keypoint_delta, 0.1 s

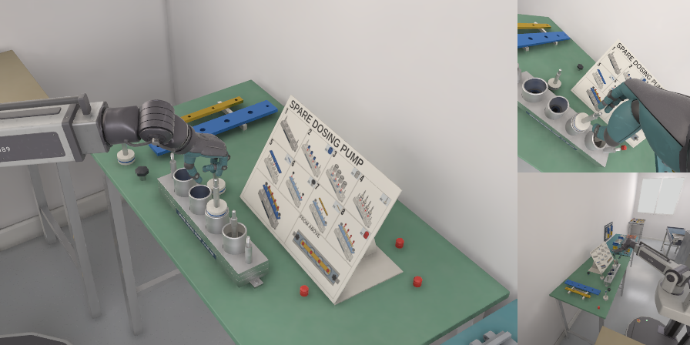R -124 1004 1250, 2 100 2, 79 -3 61, 30, tips 14 26 122, 23 69 123, 5 72 123, -9 31 78, -18 33 71. Base. Camera 1220, -1 63 78, 100 1 0

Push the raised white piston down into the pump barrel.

R498500493486499490506501505t501494500i501507500m501506500r500500500l500500501 B500500500
